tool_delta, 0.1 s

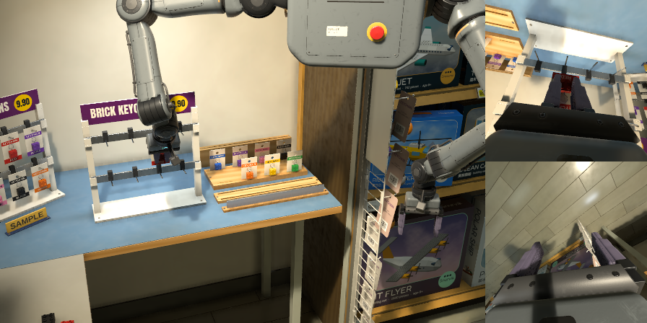R 524 965 1489, 0 100 0, -99 0 17, 94. L -268 778 1642, -19 80 57, -95 0 -31, 23. Base. Camera 992, -1 44 90, 100 1 0

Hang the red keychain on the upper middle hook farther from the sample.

L498500501500500500494 B500500500
